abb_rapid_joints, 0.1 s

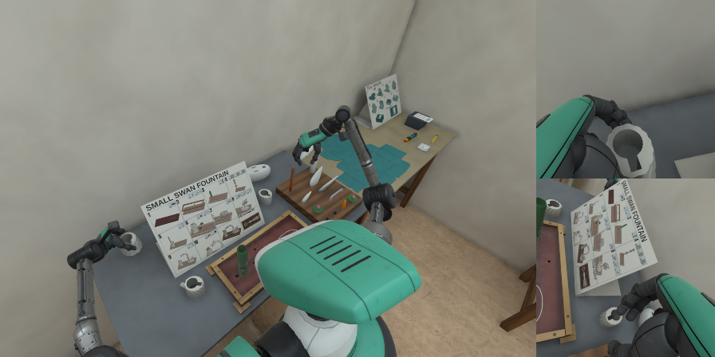R joints 81 71 -20 89 103 -108 -27, 459 -398 274, -1 0 -100, 65 76 -1, 31, tips 15 23 125, 23 69 125, 6 70 125, -10 40 66, -22 39 60. L joints 97 45 -84 60 104 -45 21, 736 241 59, 3 -53 -85, -100 -5 0, 66, tips 14 -4 125, 24 -83 126, 7 -86 125, -9 -40 59, -21 -40 53. Torso joints 170. Base. Camera 4 258 889, 52 -52 -67, -68 -73 4
T_ROB_R: MoveAbsJ [80.9,70.5,-19.8,89.4,102.7,-108.0,-26.6], vmax, fine, tool0;
T_ROB_R: g_MoveTo 31.5;
T_ROB_R: Set_thumb [15.2,23.3,124.8];
T_ROB_R: Set_index [23.4,69.5,125.5];
T_ROB_R: Set_middle [6.4,70.1,125.2];
T_ROB_R: Set_ring [-10.0,39.9,66.1];
T_ROB_R: Set_little [-21.5,38.9,59.7];
T_ROB_L: MoveAbsJ [96.9,44.9,-83.8,59.7,103.7,-44.8,21.0], vmax, fine, tool0;
T_ROB_L: g_MoveTo 65.6;
T_ROB_L: Set_thumb [14.4,-4.3,124.8];
T_ROB_L: Set_index [24.1,-83.4,125.6];
T_ROB_L: Set_middle [6.5,-86.3,125.2];
T_ROB_L: Set_ring [-9.5,-39.8,59.0];
T_ROB_L: Set_little [-21.2,-39.8,53.3];
Set_torso [170.4];
Set_base [0.0,0.0,0.0];

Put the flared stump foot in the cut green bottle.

T_ROB_R: MoveAbsJ [80.8,70.6,-19.8,89.4,102.8,-107.8,-26.7], vmax, fine, tool0;
T_ROB_R: g_MoveTo 31.3;
T_ROB_R: Set_thumb [15.3,23.4,124.8];
T_ROB_R: Set_index [23.4,69.4,125.5];
T_ROB_R: Set_middle [6.4,70.0,125.2];
T_ROB_R: Set_ring [-10.0,39.9,66.3];
T_ROB_R: Set_little [-21.2,38.9,59.8];
T_ROB_L: MoveAbsJ [102.2,44.7,-83.6,59.5,103.5,-50.1,23.2], vmax, fine, tool0;
T_ROB_L: g_MoveTo 50.6;
T_ROB_L: Set_thumb [15.0,-15.7,125.1];
T_ROB_L: Set_index [22.9,-77.4,125.5];
T_ROB_L: Set_middle [6.5,-78.8,124.2];
T_ROB_L: Set_ring [-9.5,-40.8,57.4];
T_ROB_L: Set_little [-21.2,-40.7,51.7];
Set_base [-0.1,-0.1,0.0];
